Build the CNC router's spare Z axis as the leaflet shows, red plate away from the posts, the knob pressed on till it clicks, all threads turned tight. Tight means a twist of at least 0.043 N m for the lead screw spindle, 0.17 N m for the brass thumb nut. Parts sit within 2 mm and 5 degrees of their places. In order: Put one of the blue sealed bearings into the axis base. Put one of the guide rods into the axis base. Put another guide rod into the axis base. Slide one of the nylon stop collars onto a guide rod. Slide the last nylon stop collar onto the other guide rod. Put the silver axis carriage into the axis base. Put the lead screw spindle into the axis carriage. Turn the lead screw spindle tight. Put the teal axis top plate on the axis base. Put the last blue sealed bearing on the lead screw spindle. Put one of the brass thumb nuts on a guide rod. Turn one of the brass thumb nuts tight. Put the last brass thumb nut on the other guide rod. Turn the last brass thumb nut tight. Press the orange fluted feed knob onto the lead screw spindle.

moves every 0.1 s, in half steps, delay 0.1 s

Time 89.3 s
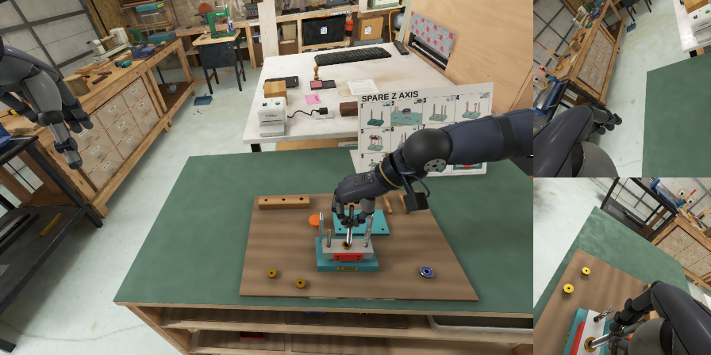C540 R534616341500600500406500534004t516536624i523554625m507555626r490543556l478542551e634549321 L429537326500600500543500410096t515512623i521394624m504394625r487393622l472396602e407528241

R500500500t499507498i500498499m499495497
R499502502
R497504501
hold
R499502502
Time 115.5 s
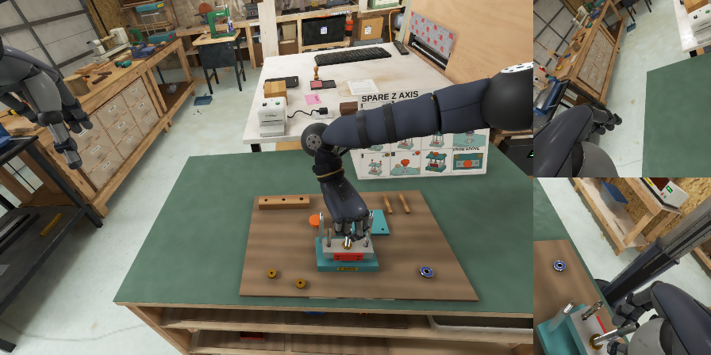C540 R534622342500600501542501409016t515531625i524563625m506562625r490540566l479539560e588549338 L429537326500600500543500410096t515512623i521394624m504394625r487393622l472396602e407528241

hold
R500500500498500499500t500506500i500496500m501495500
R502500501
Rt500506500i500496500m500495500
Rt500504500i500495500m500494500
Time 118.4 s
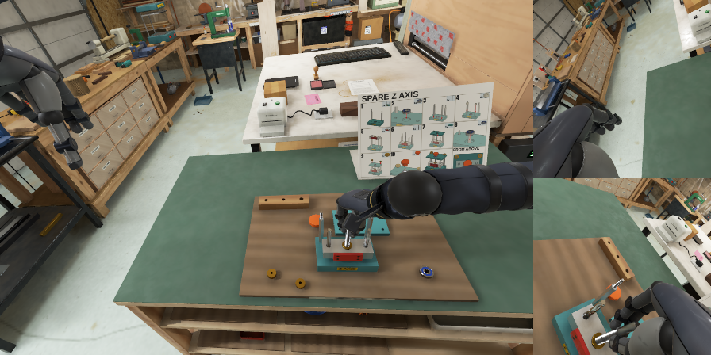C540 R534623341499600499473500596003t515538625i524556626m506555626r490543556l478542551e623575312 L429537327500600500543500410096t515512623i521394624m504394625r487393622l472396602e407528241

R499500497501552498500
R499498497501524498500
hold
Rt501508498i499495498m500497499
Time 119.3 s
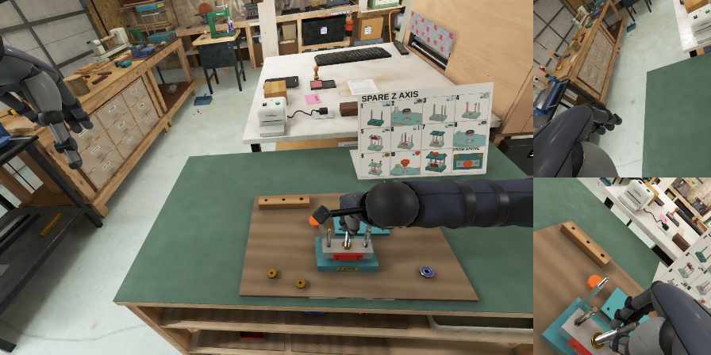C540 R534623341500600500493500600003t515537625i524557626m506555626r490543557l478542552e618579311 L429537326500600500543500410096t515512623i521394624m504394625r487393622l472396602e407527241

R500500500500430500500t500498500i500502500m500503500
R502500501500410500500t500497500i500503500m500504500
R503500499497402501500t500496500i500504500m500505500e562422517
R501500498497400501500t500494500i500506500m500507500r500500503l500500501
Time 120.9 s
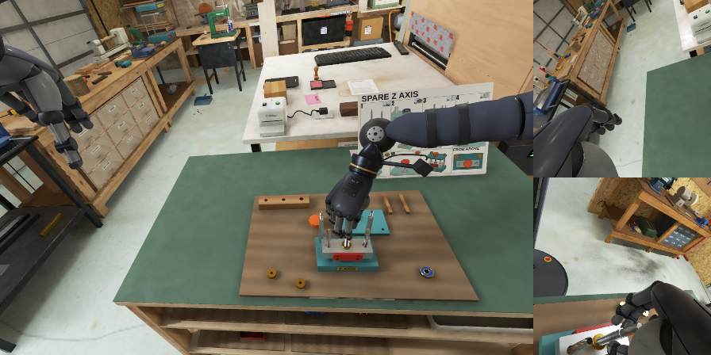C540 R534623342500600500444500417017t515531624i524563626m506563626r490540565l479540559e610553332 L430537327500600500543500410096t515512623i521394624m504394625r487393622l472396602e407528241

R499500497501392498500e402496526
R500500500501392498500e405482524
R499500502501404498500
R500500500501422496500
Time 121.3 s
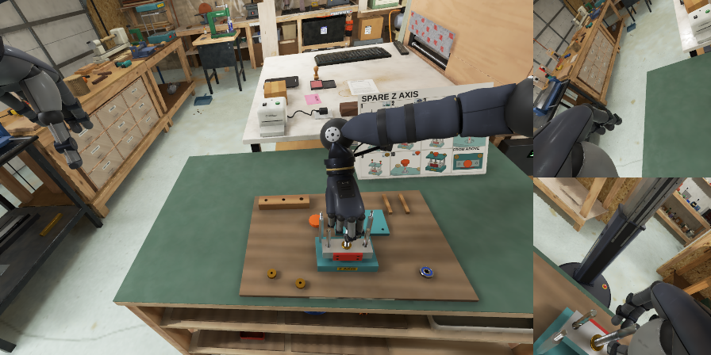C540 R534623342499600499519500402017t515531624i524563626m506563626r490540566l479540559e591551337 L429537326500600500543500410096t515512623i521394624m504394625r487393622l472396602e407528241

R502500501501450496500
R502500501
R502502501500496500500
hold
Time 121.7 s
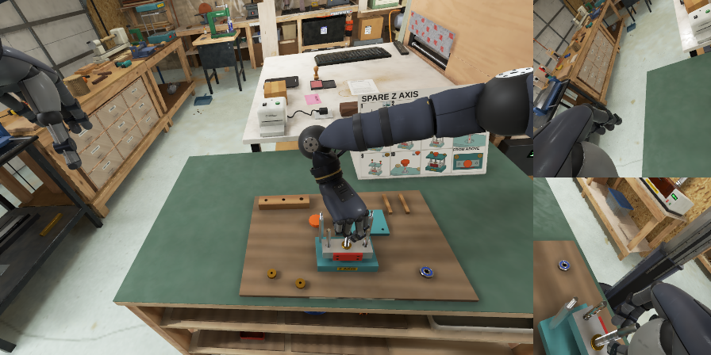C540 R534623342500600499547499412017t515531624i524563626m506563626r490540566l479540559e587550337 L429537326500600500543500410096t515512623i521394624m504394625r487393622l472396602e407528241

Ri500499500m500498499
R501500498503500499500t500504500i500494500m500494499
hold
Rt500504500i500494500m500495500
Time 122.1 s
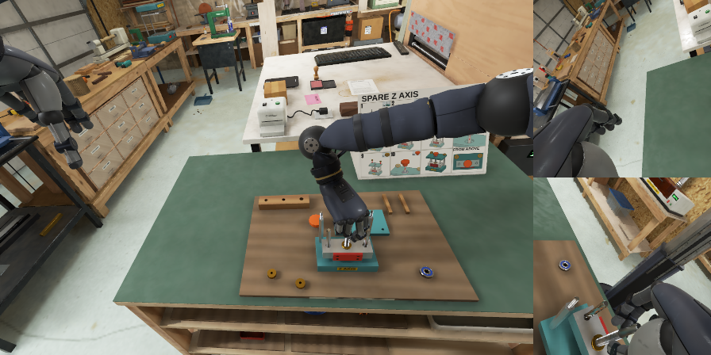C540 R534623342500600500548500412012t515532624i524560626m506559625r490540566l479540559e587550337 L429537327500600500543500410096t515512623i521394624m504394625r487393622l472396602e407528241

Rt500504500i500494499m500496500
Rt500499500i500494500m500495500
Rt500501500i499497500m500499500
R500500500500514500500t500505498i499499499m500498498r500500499e508496501
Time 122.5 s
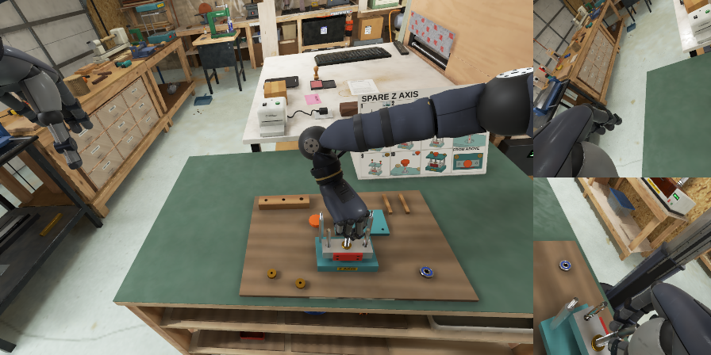C540 R534623342500600500548500412006t515533625i524553626m506555626r490540566l479540559e587550337 L429537326500600500543500410096t515512623i521394624m504394625r487393622l472396602e407528241

R500502500500534500500t501511497i499498498m500498498r500500497l500500498
R500502500499558502500t501509497
R502500501499578502500t501506499i499498499r500500497l500500497
R502500501502594501500m499496498r500500497e576500488
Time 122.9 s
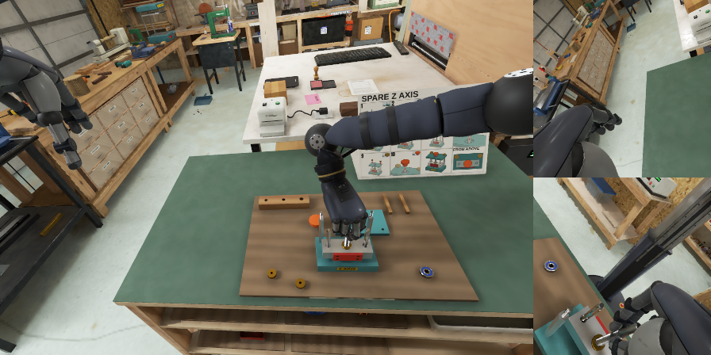C540 R534624342500600500518500402004t515536624i524554625m507556625r490540563l479540557e595552336 L429537326500600500543500410096t515512623i521394624m504394625r487393622l472396602e407528241

R503500499502602501500r500500497l501501498
R503500499499604502500t501507498i499497499r500500497l501501498
R503502499499606502500r500500497l500501498e593498471
R503502499499606502500t501508497i499496498m500495498l500500498
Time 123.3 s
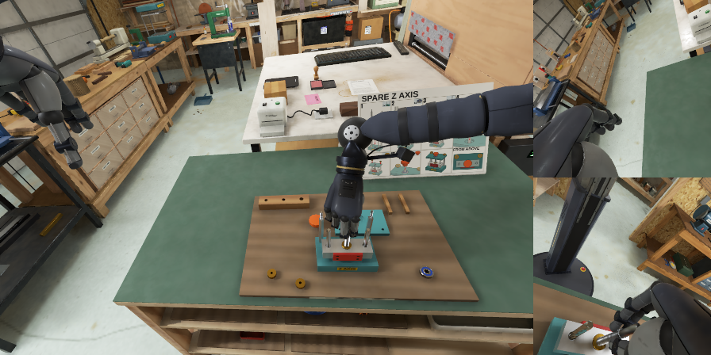C540 R534624342501600500445501416004t515536624i523554625m506556625r490540560l479541554e614551332 L429537326500600500543500410096t515512623i521394624m504394625r487393622l472396602e407528241

R503500499501606503500i499495498r500501497l500500498
R503500499502598501500m500494498l500501498e567478472
R503500497502582501500t501508498
R501500498501572503500
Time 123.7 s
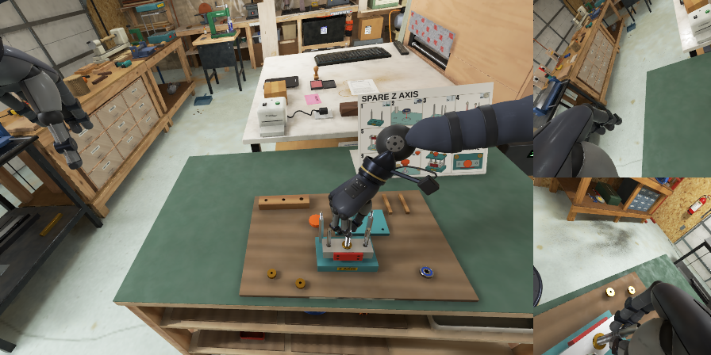C540 R534624342501600500403501476003t515536624i523554625m506556625r490541557l478541552e628548326 L430537326500600500543500410096t515512623i521394624m504394625r487393622l472396602e407528241

R499500497499568502500r499501499l500500499e531520472
R501500496500566500500e528546463
R501500496502568501500e519560458
R501502498502574501500e508576452
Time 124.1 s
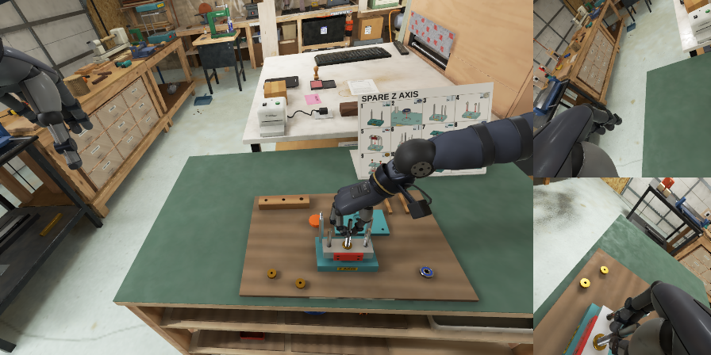C540 R534624341500600499403501526003t515536624i523554625m506556625r490542556l478542551e633555319 L429537327500600500543500410096t515512623i521394624m504394625r487393622l472396602e407528241

R500502500503588499500
R500500500503600499500e473584463
R500500500502604501500
R500500500502596501500i499496499r500501500
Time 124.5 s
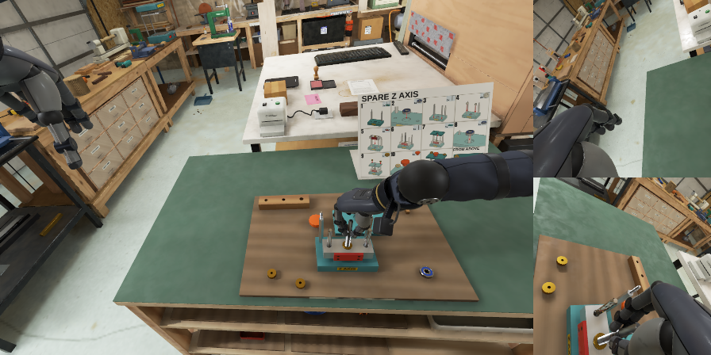C540 R534624341500600500440500580003t515536624i523554625m506556625r490542556l478542551e628573311 L429537326500600500543500410096t515512623i521394624m504394625r487393622l472396602e407528241

R500500500501580498500
R501500498501558498500
R501500498501530498500
Rt500505498i500498499m500495498
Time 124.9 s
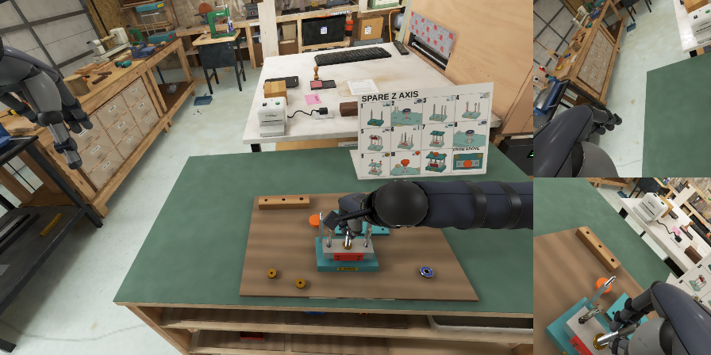C540 R534625341499600500489500599003t515536624i523554625m506555625r490543556l478542551e618583308 L429537327500600500543500410096t515512623i521394624m504394625r487393622l472396602e407528241

Rl500500501
Rr500500501
R500498500501492498500t500503499i500499500m500497499
R500498500501472498500t500501500m500499500r500500499l500500499
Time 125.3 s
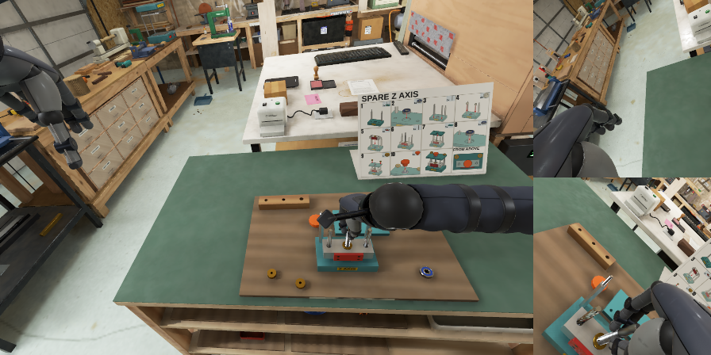C540 R534625341500600500489500599004t515536624i524554625m506555625r490543557l478542551e618582308 L429537327500600500543500410096t515512623i521394624m504394625r487393622l472396602e407528241

R501500498500450500500t500499500i500501500m500501500r500500499e546458514
R503500499500426500500t500498500i500503500m500503500
R503500499500410500500t499497500i500504500m500505500
R502500501497402501500t499496500i500507500m500507500r500500502l501500501
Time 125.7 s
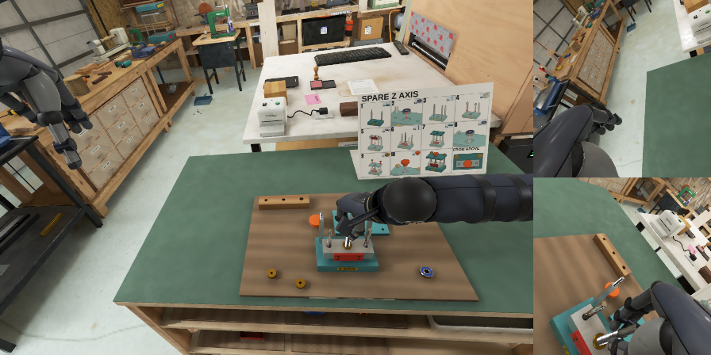C540 R534625341501600501448500586008t516534624i524556625m506557625r490543556l477542550e629571311 L429537326500600500543500410096t515512623i521394624m504394625r487393622l472396602e407528241

R500498500497404501500t499498500i499507500m500505500r500497503l501499503
R499496502499412502500t500499500i499504500r500498506l501498506e517424537
R499498502499418502500i500501500r500499504l500499504e498420548
R501498504499426502500r500500503e486430546
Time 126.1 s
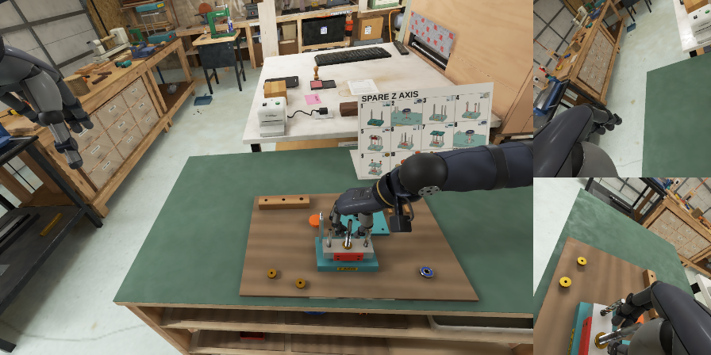C540 R534625341501600500406501534017t515531624i523563625m506563626r490540561l478540555e633555319 L430537326500600500543500410096t515512623i521394624m504394625r487393622l472396602e407527241

R501498504499430502500r500500502l500500502
R501498503500432500500r500500502
R500500500500428500500r500500502
R500500500498418499500r500500502l501500502
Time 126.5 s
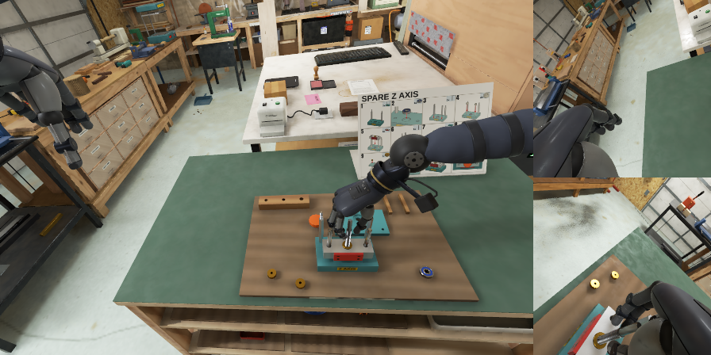C540 R535625341501600501402501482017t515531624i524563625m506563626r490540563l478540557e627551325 L429537326500600500543500410096t515512623i521394624m504394625r487393622l472396602e407527241

R497498501498408499500r500500502e436512531
R496498501500400500500r500500502
R496500501500396500500l500499501
R498500499498396499500e407504531
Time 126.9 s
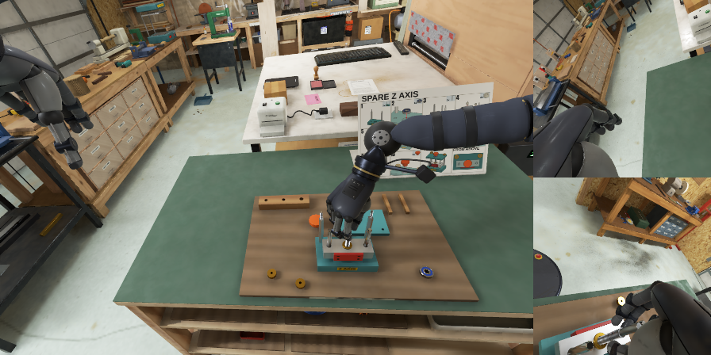C540 R534624342500600501436501423017t515531624i524563625m506563626r490540566l479540559e612554331 L430537327500600500543500410096t515512623i521394624m504394625r487393622l472396602e407528241

R500500500501396498500
R500500500501394498500
R500500500501400498500e416492518
R499500502501418496500
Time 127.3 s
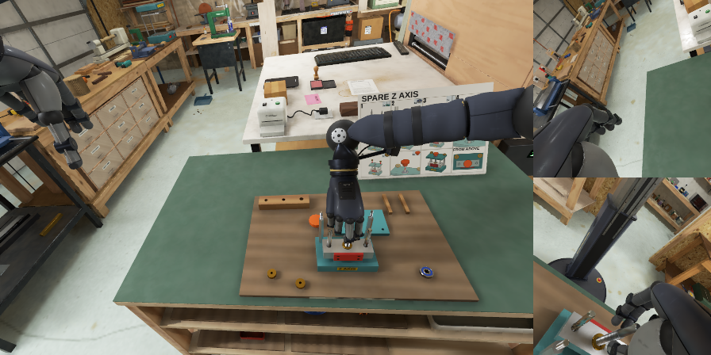C540 R534624341499600500508500400017t515531624i524563625m506563626r490540566l478539560e594553336 L429537326500600500543500410096t515512623i521394624m504394625r487393622l472396602e407528241

R499500502501442496500
R500500500501470498500
hold
hold
